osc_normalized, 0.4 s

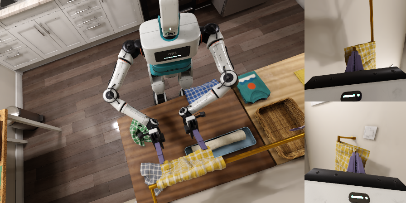R 722 -149 1161, 84 15 52, 51 9 -86, 2. L 685 56 1158, 84 15 52, -51 -9 86, 2. Base. Camera 721 -82 1976, -36 -8 -93, 13 98 -14

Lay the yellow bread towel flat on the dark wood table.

[-0.272, -0.054, 0.237, -0.049, 0.258, 0.001, 0.95, -0.279, -0.050, 0.252, -0.045, 0.255, 0.006, 0.95, 0.000, 0.000, 0.000]
